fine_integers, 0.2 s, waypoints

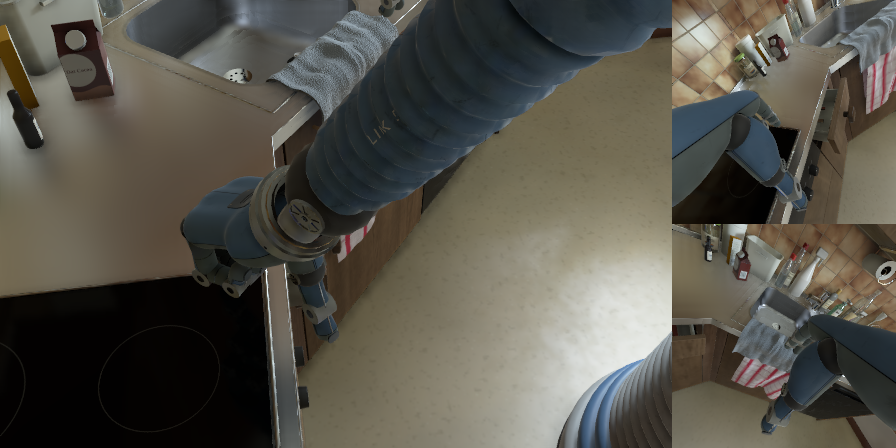R 717 102 1036, 0 0 -100, 100 0 0, 154, tips 26 -17 196, 37 167 199, 7 168 200, -22 168 194. L 601 622 960, 0 0 -100, -100 0 0, 110, tips 27 18 196, 27 -166 197, 11 -70 125, -18 -64 108. Camera 184 953 1637, 45 -50 -74, -76 -64 -3
71663,10185,103588,-22206,-22214,47,15360,2630,-1731,19637,3711,16702,19851,695,16783,19960,-2208,16840,19372,60077,62240,95989,22217,-22170,-4,11006,2651,1770,19626,2713,-16639,19736,1068,-7012,12528,-1830,-6442,10791

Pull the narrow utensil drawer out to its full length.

71674,10186,103580,-22210,-22213,24,15360,2630,-1731,19637,3712,16702,19851,695,16783,19960,-2208,16840,19372,60067,62240,95980,22216,-22189,2,11007,2644,1730,19638,2766,-16686,19747,1066,-7047,11930,-1831,-6444,10655
